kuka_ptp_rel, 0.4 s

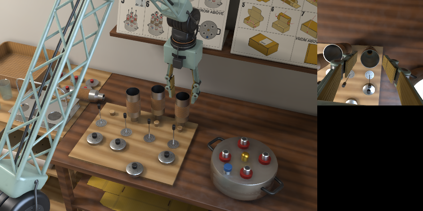R joints 15 36 103 1 37 -11, 788 -201 174, 7 -1 -100, -8 -100 0, 78. Torso joints 72. Camera -392 -537 1145, 72 27 -64, 34 -94 0

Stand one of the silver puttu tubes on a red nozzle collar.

PTP_REL {A1 -0.02, A2 0.67, A3 0.45, A4 0.04, A5 -1.12, A6 -0.02}
